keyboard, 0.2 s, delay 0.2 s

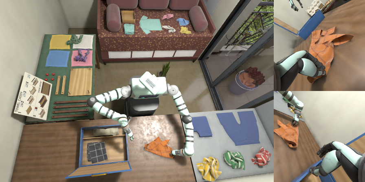R 70 1363 247, 9 98 -15, 50 -18 -84, 40, tips 12 13 104, 18 66 106, 3 66 105. L 498 1566 132, -2 100 0, 100 2 9, 0, tips 12 -31 106, 18 -42 105, 3 -41 107. Base. Camera 1580, 8 89 45, 100 -9 0

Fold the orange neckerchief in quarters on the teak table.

L> r2
